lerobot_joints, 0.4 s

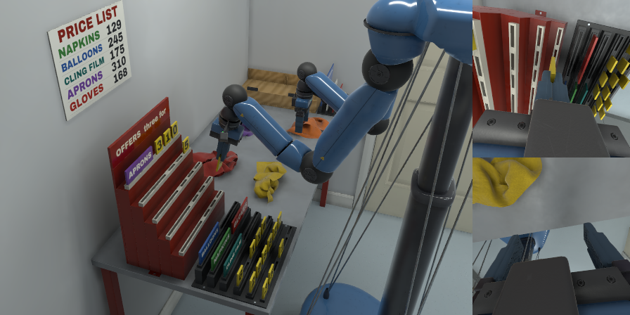R joints 24 -4 118 0 -114 -23, 371 -342 212, 0 0 -100, 0 -100 0, 94. L joints -14 17 106 -3 -112 -77, 539 114 292, 20 0 -98, -98 0 -20, 5. Torso joints 845. Base. Camera 66 1286 1097, 28 -79 -54, -94 -34 1
{"right_j1.pos": 23.5, "right_j2.pos": -3.9, "right_j3.pos": 118.2, "right_j4.pos": 0.1, "right_j5.pos": -114.2, "right_j6.pos": -23.5, "right_grip.pos": 100, "left_j1.pos": -13.9, "left_j2.pos": 17.0, "left_j3.pos": 106.4, "left_j4.pos": -3.1, "left_j5.pos": -112.2, "left_j6.pos": -77.4, "left_grip.pos": 5, "t1.pos": 845.0, "forward.pos": 0.0, "left.pos": 0.0, "turn_left.pos": 0.0}

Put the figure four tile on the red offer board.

{"right_j1.pos": 23.5, "right_j2.pos": -3.9, "right_j3.pos": 118.1, "right_j4.pos": 0.1, "right_j5.pos": -114.2, "right_j6.pos": -23.5, "right_grip.pos": 100, "left_j1.pos": -9.2, "left_j2.pos": 33.3, "left_j3.pos": 88.0, "left_j4.pos": -1.8, "left_j5.pos": -112.2, "left_j6.pos": -81.4, "left_grip.pos": 0, "t1.pos": 845.0, "forward.pos": 0.1, "left.pos": 0.0, "turn_left.pos": 0.0}
